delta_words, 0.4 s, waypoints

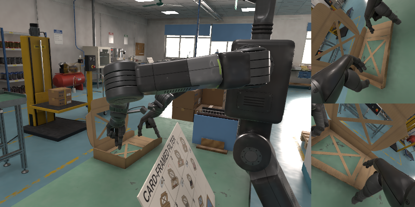R -19 427 1080, 14 99 -8, -84 16 52, 96, tips 15 -12 123, 24 106 124, 6 106 126, -10 40 66, -22 40 59. L -147 410 905, -1 99 -14, 26 -13 -96, 30, tips 15 -24 124, 23 -69 125, 6 -69 125, -10 -40 66, -21 -39 60. Base. Camera 502, 1 23 97, 100 -4 0

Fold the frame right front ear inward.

R right 5 down 1 away 32 tipaway 3 tipright 1t500500501i500500500m500500500r500500500l500500500 L right 29 down 7 away 8 tipaway 2 ccw 24 tipright 4 close 1t500500500i500500500m500501500r500500500l500500500 B500500500
